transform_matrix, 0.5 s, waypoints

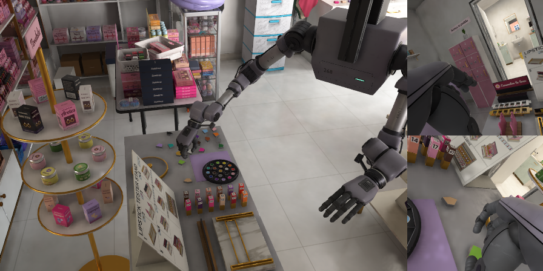R 399 -524 56, 0 0 -100, 100 -1 0, 22, tips 15 21 108, 23 71 110, 5 44 74, -11 40 66, -27 38 59. L 570 188 312, 43 -34 -84, -86 13 -49, 96, tips 15 12 123, 26 -105 124, 5 -106 125, -16 -106 122, -40 -102 103. Base. Camera 1382 336 1102, -64 -50 -58, -62 79 0
right matrix: 0.014 1.000 0.000 0.399 1.000 -0.014 0.000 -0.524 0.000 0.000 -1.000 0.056; gripper: 0.022; thumb: 0.015 0.021 0.108; index: 0.023 0.071 0.110; middle: 0.005 0.044 0.074; ring: -0.011 0.040 0.066; little: -0.027 0.038 0.059
left matrix: -0.276 -0.859 0.431 0.570 -0.933 0.131 -0.336 0.188 0.232 -0.495 -0.838 0.312; gripper: 0.096; thumb: 0.015 0.012 0.123; index: 0.026 -0.105 0.124; middle: 0.005 -0.106 0.125; ring: -0.016 -0.106 0.122; little: -0.040 -0.102 0.103
base: 0.000 0.000 0.000

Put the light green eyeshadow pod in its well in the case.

right matrix: 0.022 1.000 0.000 0.414 1.000 -0.022 0.000 -0.574 0.000 0.000 -1.000 0.033; thumb: 0.015 0.020 0.108; ring: -0.011 0.040 0.065; little: -0.027 0.038 0.060
left matrix: -0.276 -0.859 0.431 0.571 -0.933 0.131 -0.336 0.188 0.232 -0.494 -0.838 0.312
